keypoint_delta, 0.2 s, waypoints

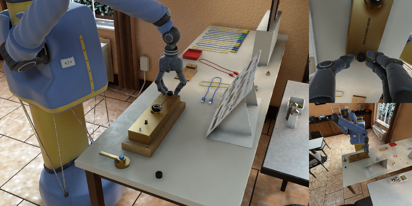R 65 705 1266, 0 100 0, -96 0 29, 31, tips 0 -28 177, 15 26 178, -15 26 178. Base. Camera 816, -1 52 85, 100 1 0

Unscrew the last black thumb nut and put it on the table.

R501500499490501478506501524t500500500i500500501m500500500 B500500500
